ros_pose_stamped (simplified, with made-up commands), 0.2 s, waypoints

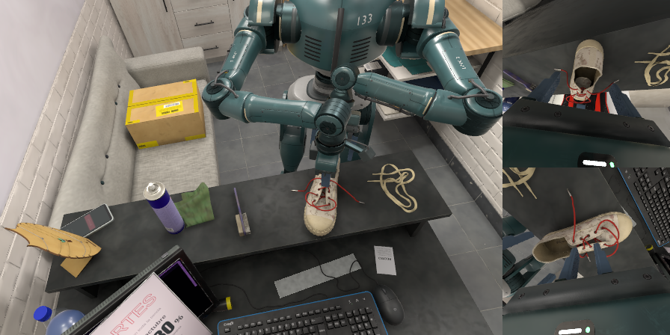R 456 8 117, 0 3 -100, 99 -12 0, 28. L 356 16 101, 44 -5 -90, 13 99 1, 92. Base. Camera 951 -30 785, -59 -19 -79, -20 98 -9
right_pose: {position: {x: 0.4557, y: 0.0076, z: 0.1168}, orientation: {x: -0.748, y: -0.663, z: -0.012, w: 0.012}}
right_gripper: {position: 0.0281}
left_pose: {position: {x: 0.3560, y: 0.0162, z: 0.1009}, orientation: {x: 0.064, y: 0.972, z: -0.011, w: 0.225}}
left_gripper: {position: 0.0924}
base: {forward: 0.0000, left: 0.0000, turn_left: 0.000}

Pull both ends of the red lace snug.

right_pose: {position: {x: 0.4543, y: 0.0070, z: 0.0976}, orientation: {x: -0.744, y: -0.668, z: -0.016, w: 0.014}}
left_pose: {position: {x: 0.3667, y: 0.0126, z: 0.0715}, orientation: {x: 0.057, y: 0.973, z: -0.010, w: 0.225}}
